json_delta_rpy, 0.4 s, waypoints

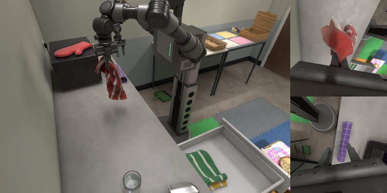R 376 -279 1113, -4 21 -98, 92 38 4, 50. L 588 164 1281, 0 0 -100, -100 -5 0, 4. Camera 767 1015 1739, -33 -70 -63, -90 43 0

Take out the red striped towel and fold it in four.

{"right": {"position": {"x": 17.3, "y": 47.8, "z": 3.5}, "rotation": {"roll": 10.1, "pitch": 4.0, "yaw": -10.9}}, "left": {"position": {"x": 1.2, "y": -8.5, "z": 8.1}, "rotation": {"roll": 0.1, "pitch": 0.1, "yaw": 11.4}, "grip": 0.00}}
